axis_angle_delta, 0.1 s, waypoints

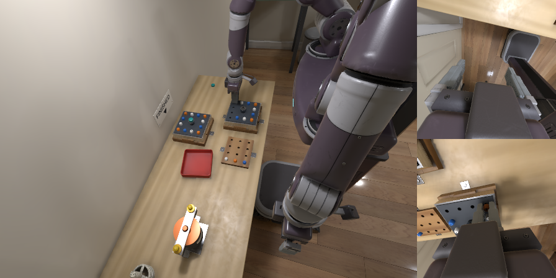R 393 -118 81, 0 0 -100, -3 -100 0, 14. L 137 471 244, 0 1 -100, 0 -100 -1, 94. Base. Camera 226 624 800, 26 -54 -80, -95 -27 -12

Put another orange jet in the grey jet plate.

right position: 0.1 0.1 -0.7; rotation: 0.32 0.82 0.49 0.6; gripper: 0.0
left position: 0.0 0.0 0.0; rotation: -0.98 0.19 0.03 0.8
base: 0.0 0.0 0.0
